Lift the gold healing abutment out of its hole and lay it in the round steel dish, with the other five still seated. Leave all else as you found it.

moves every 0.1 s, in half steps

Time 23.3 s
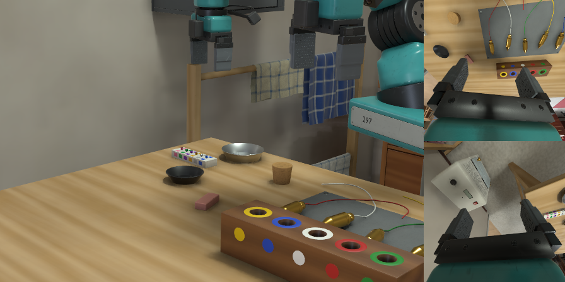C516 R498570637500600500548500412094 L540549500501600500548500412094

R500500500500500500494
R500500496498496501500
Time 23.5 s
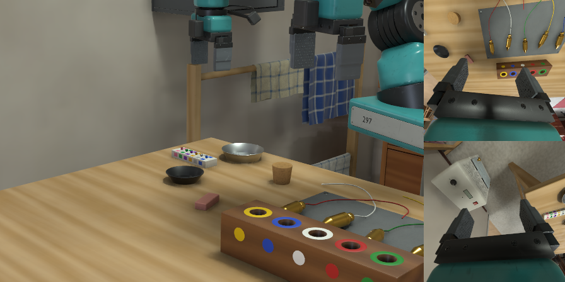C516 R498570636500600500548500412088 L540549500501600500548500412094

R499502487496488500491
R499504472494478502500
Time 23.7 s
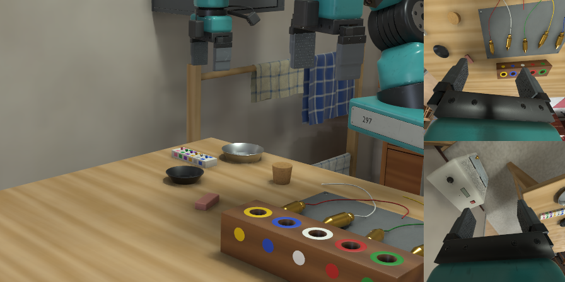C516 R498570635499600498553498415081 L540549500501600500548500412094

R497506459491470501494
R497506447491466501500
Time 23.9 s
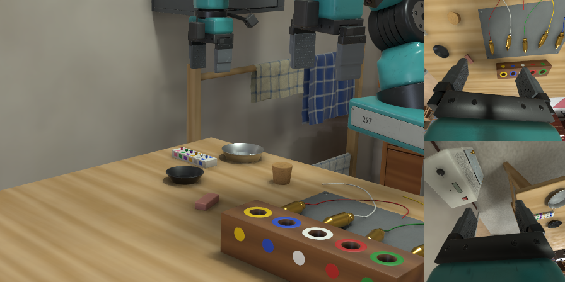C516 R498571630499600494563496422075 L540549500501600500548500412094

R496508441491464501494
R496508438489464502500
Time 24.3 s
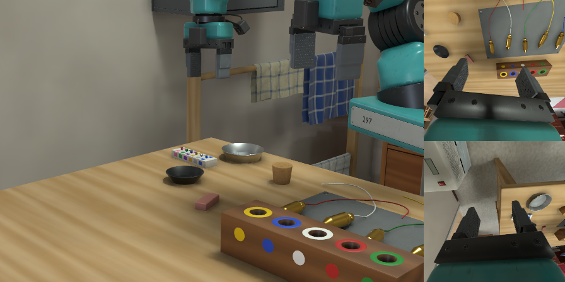C516 R497573616501599487582492443063 L540549500501600500548500412094

R496510438489464502494
R497510440489466502500
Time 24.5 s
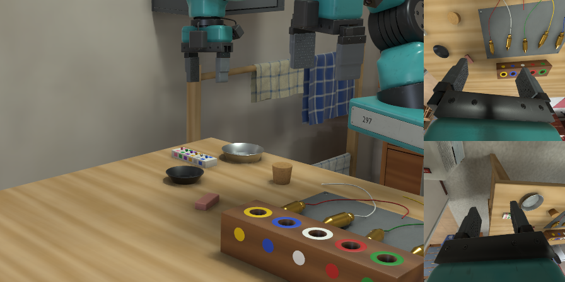C516 R496574609502599484589491455057 L540549500501600500548500412094

R497510440489466502494
R497510440489464502500
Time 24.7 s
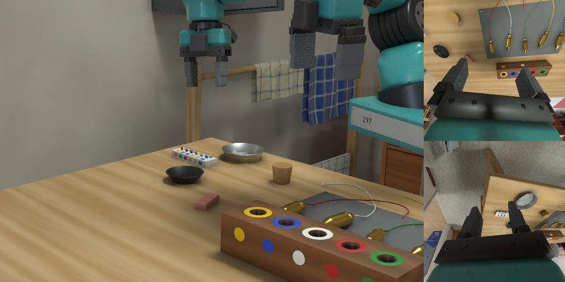C516 R496575603503598480594490467051 L540549500501600500548500412094

R497510440491464501495
R496512438491464501500
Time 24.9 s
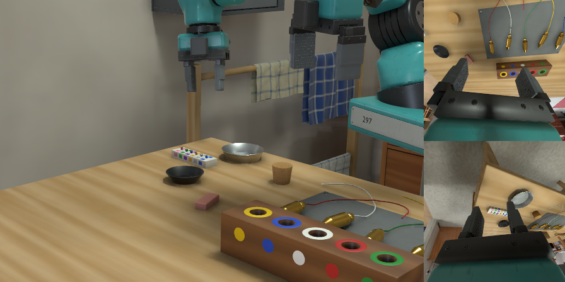C516 R496576596506597478598490481046 L540549500501600500548500412094

R499512439488464500493
R499512439488464500500
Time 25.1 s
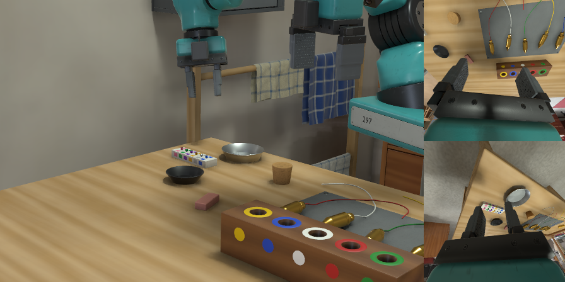C516 R495578590509596475599490495039 L540549500501600500548500412094

R497512440489466502495
R497516440489466502500
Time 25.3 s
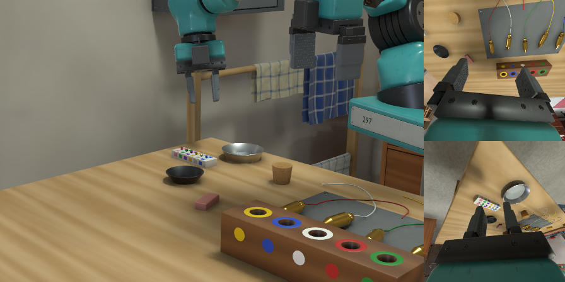C516 R495579583511595472599490508034 L540549500501600500548500412094

R497516443489464502494
R498518442489464502500
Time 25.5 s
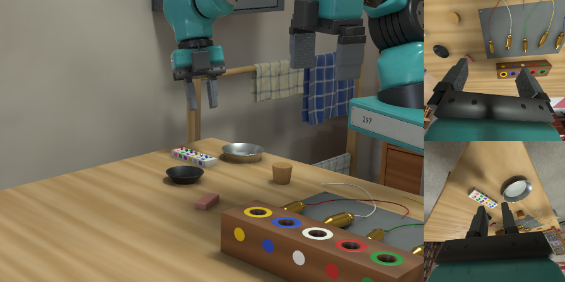C516 R495581577515594471597492522028 L540549500501600500548500412094

R498518442489464502494
R497520443489464502500
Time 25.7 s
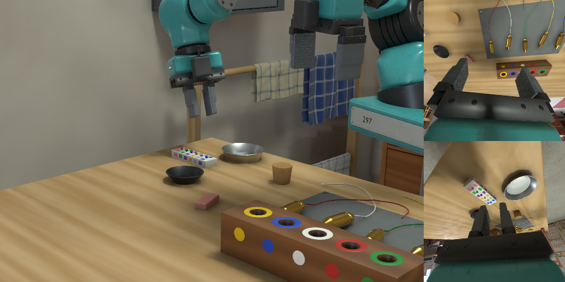C516 R495583570518593469593493535022 L540549500501600500548500412094

R498524444489464502494
R500526452491466501500
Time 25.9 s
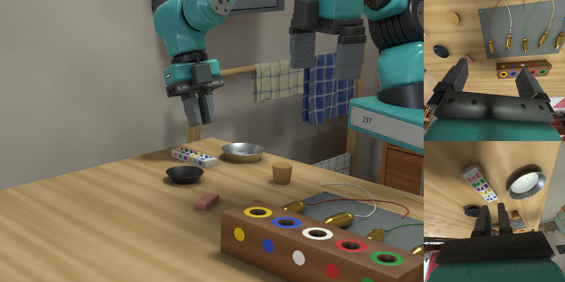C516 R494586565522592469588496548016 L540549500501600500548500412094

R499528461491466501500
R499526472491468501500
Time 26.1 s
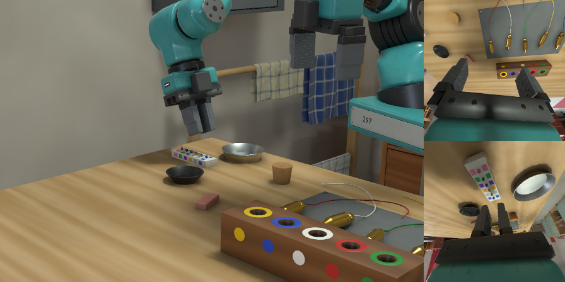C516 R494589561526592469581497559016 L540549500501600500548500412094

R500522486491476501500
R501516494494484502500
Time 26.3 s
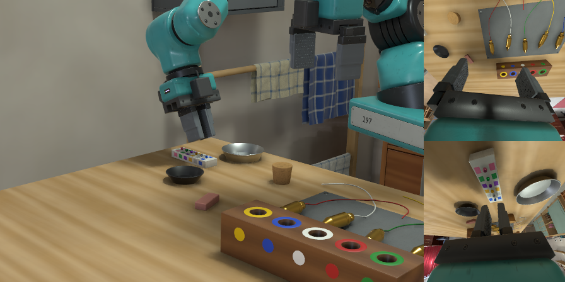C516 R494591560528591468576500565016 L540549500501600500548500412094

R499508498
R500502500
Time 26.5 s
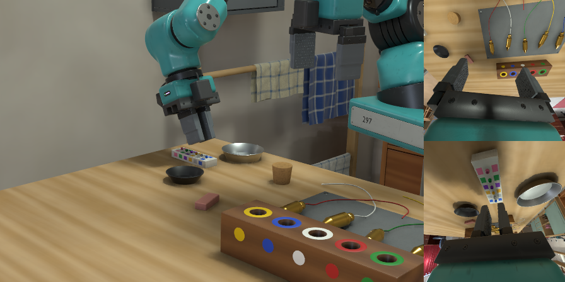C516 R494591559528591468574500567016 L540549500501600500548500412094

hold
R500500500
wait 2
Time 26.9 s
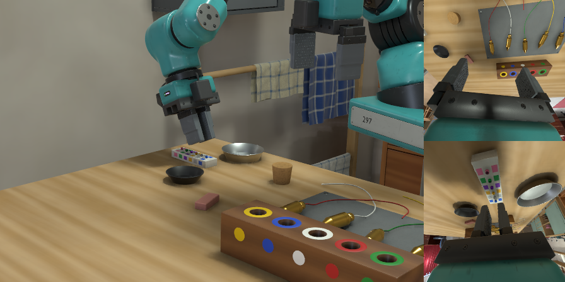C516 R494591559528591468575500567016 L540549500501600500548500412094

R500508504
R501516509
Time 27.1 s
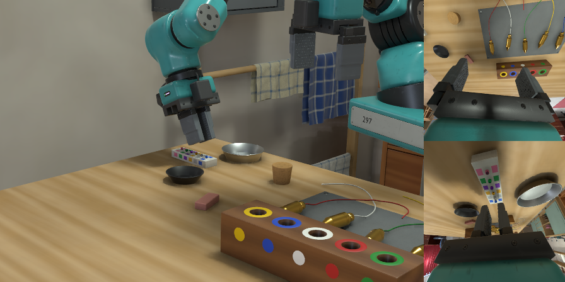C516 R494592560528591468575500567016 L540549500501600500548500412094

R500520507
R499518503
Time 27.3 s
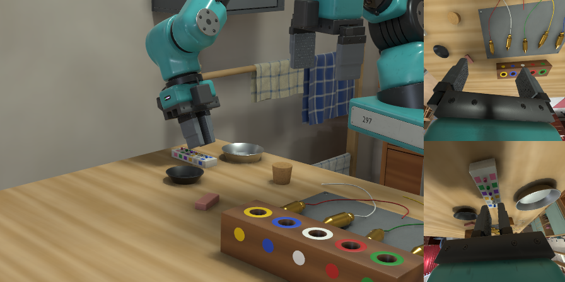C516 R494594561528591468575500567016 L540549500501600500548500412094

R500516500
R500512500
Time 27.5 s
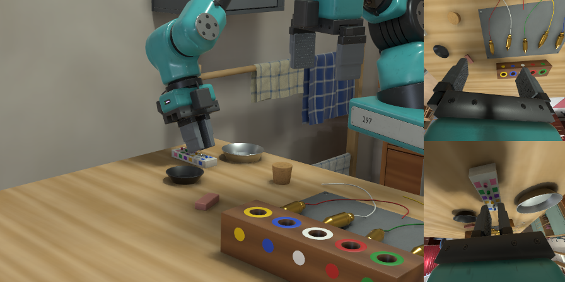C516 R494596561528591468575500567016 L540549500501600500548500412094

hold
hold
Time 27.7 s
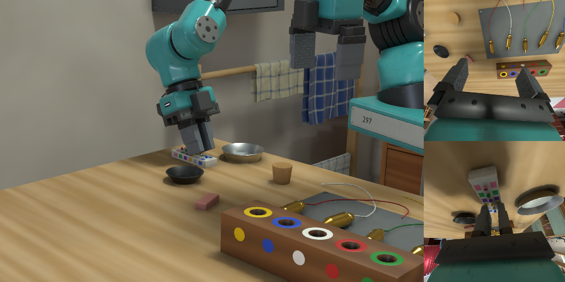C516 R494597561528591468575500567016 L540549500501600500548500412094

R500500500500500500490
hold
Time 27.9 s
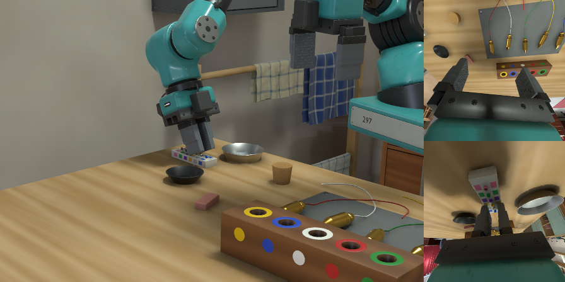C516 R494597561528591468575500567013 L540549500501600500548500412094

hold
hold
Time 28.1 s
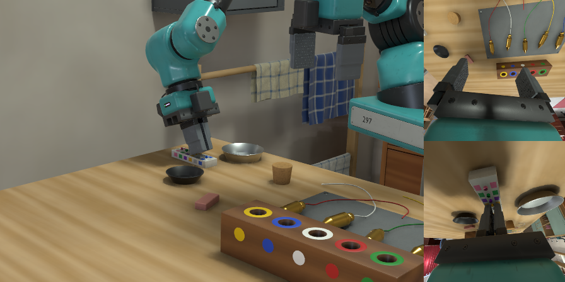C516 R494597561528591468575500567004 L540549500501600500548500412094

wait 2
R500494500
R500488500
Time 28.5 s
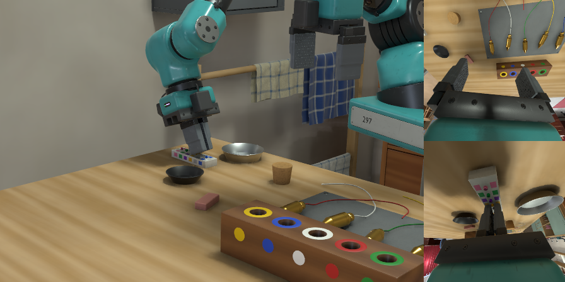C516 R494596561528591468575500567004 L540549500501600500548500412094

R500484500
R502482499
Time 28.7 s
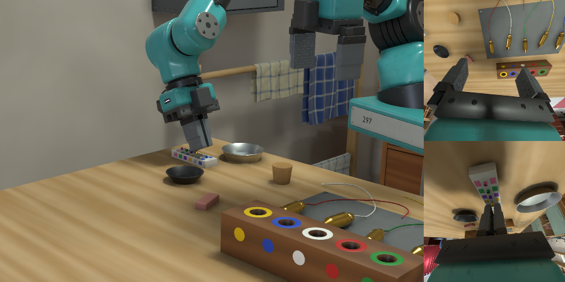C516 R494595561528591468575500567004 L540549500501600500548500412094

R507474503500500504500
R517466508500500512500
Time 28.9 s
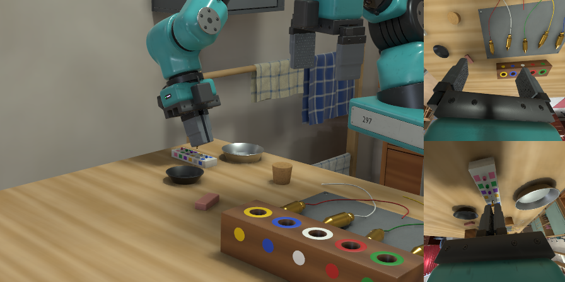C516 R495592561527591469575501567004 L540549500501600500548500412094

R539470520500502519500
R562484530502502525500
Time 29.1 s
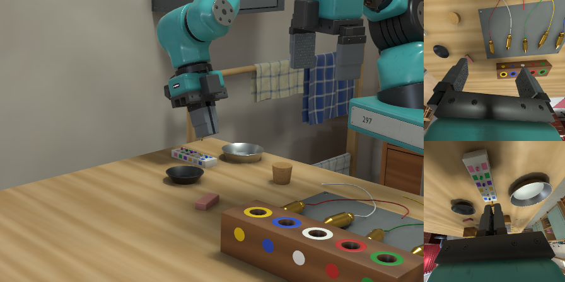C516 R498589563520593469575506566004 L540549500501600500548500412094

R569496534503502527500
R564508533503502524500
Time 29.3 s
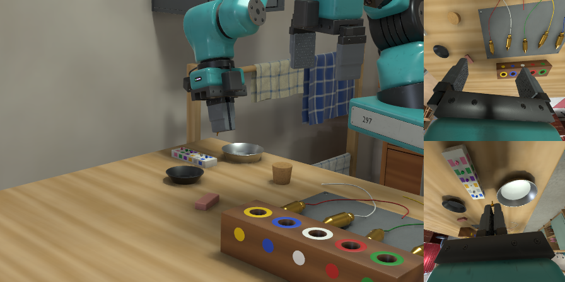C516 R506588566511595469574513566004 L540549500501600500548500412094

R551518527501502521500
R537524517501500516500
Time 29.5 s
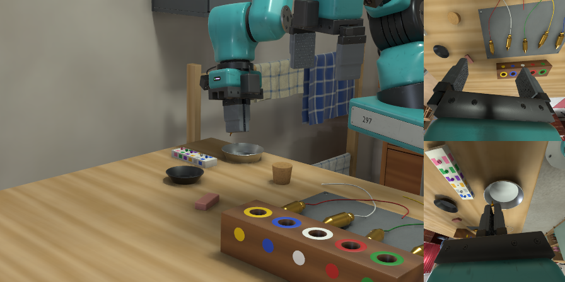C516 R512590569503595470573518565004 L540549500501600500548500412094

R520522509
R509516504499500503500
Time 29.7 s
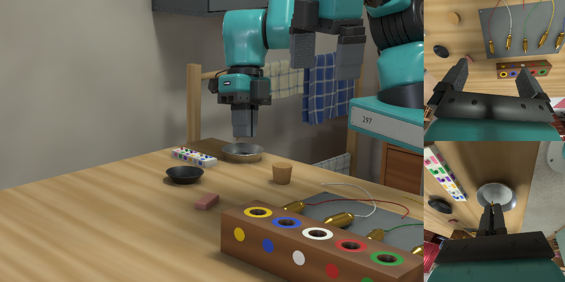C516 R514592570500596470573520566004 L540549500501600500548500412094

R503510501
hold
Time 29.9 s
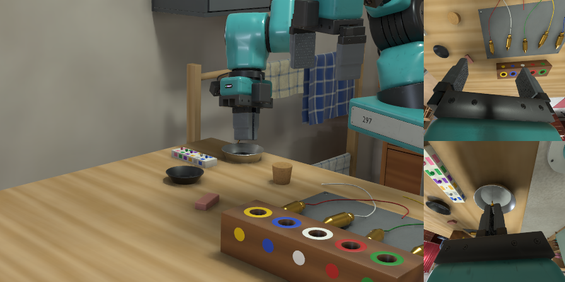C516 R515594570499595470573521565004 L540549500501600500548500412094

hold
hold
R498506501
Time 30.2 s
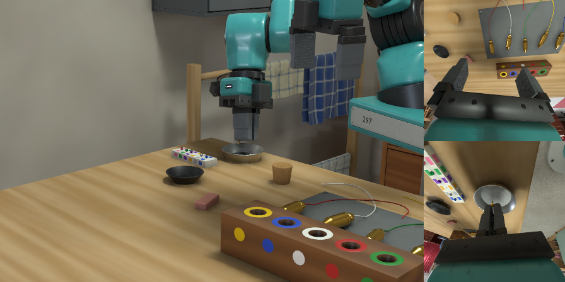C516 R515594570499595470573521565004 L540549500501600500548500412094

R498512501
R500518500
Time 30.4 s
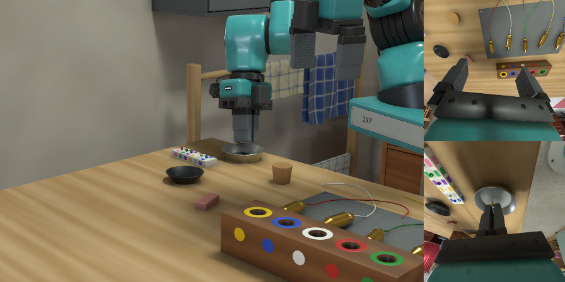C516 R515595570499595470573521565004 L540549500501600500548500412094

R500518500
R500516500
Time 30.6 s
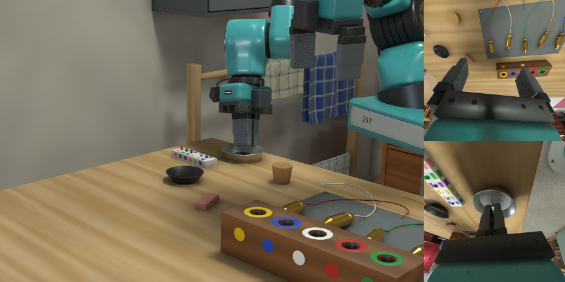C516 R515597570499595470573521565004 L540549500501600500548500412094

R500512500
R500510500
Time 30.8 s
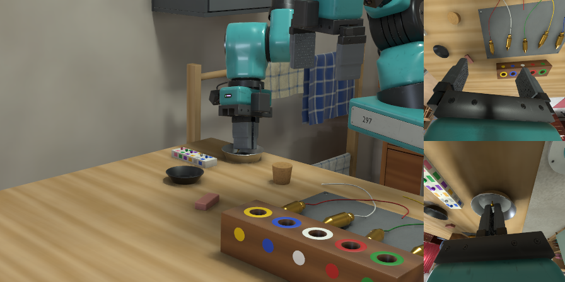C516 R515598570499595470573521565004 L540549500501600500548500412094

R500506500
hold
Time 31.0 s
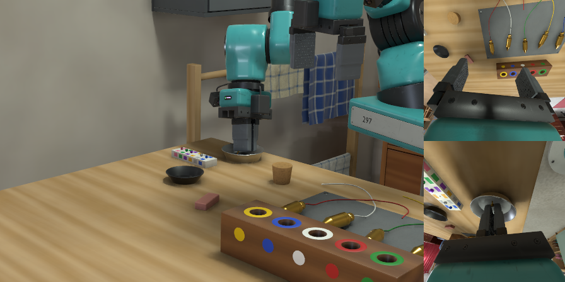C516 R515599570499595470573521565004 L540549500501600500548500412094

hold
R500500500500500500509
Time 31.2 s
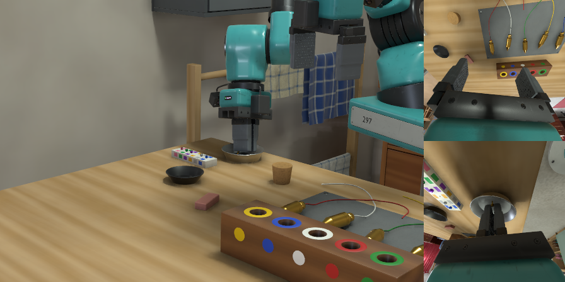C516 R515599570499595470573521565004 L540549500501600500548500412094

hold
hold
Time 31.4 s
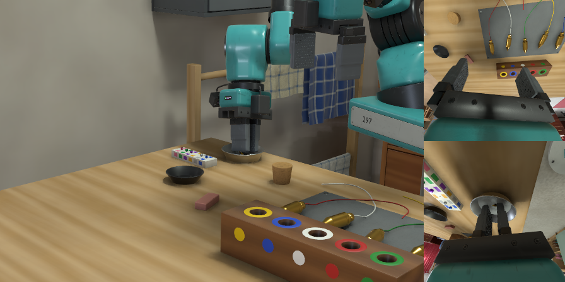C516 R515599570499595470573521565013 L540549500501600500548500412094

hold
R500498500
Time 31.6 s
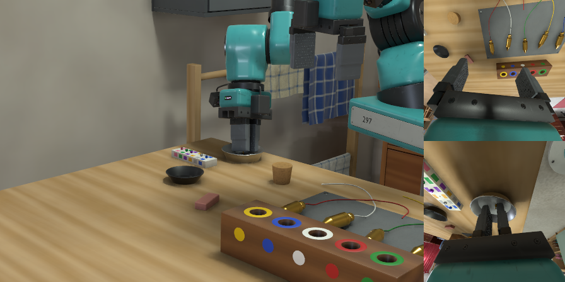C516 R515599570499595470573521565013 L540549500501600500548500412094

R500488500
R503474501500500500504
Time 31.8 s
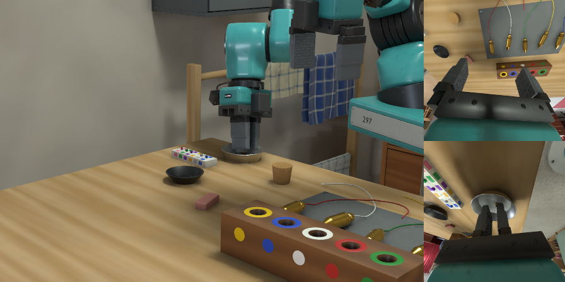C516 R515597570499595470573521565013 L540549500501600500548500412094

R507450503
R509430506500500500521
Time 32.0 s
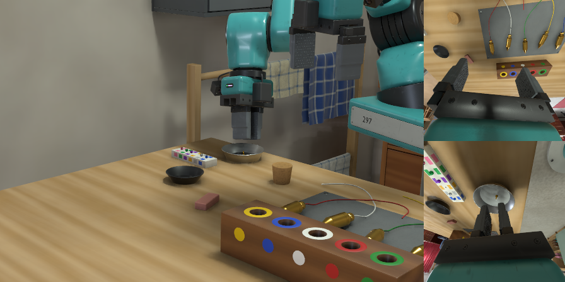C516 R516591571499595470573521565021 L540549500501600500548500412094

R515424509
R522436512502500499514
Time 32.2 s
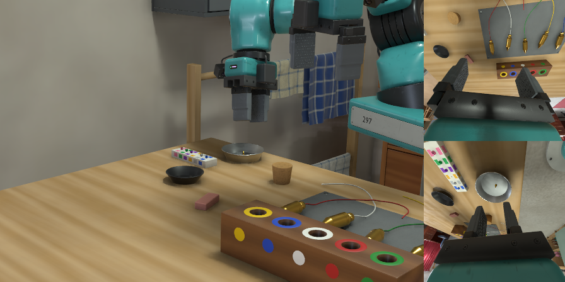C516 R518583572499595470573521565039 L540549500501600500548500412094

R520456513
R515474509500500500500
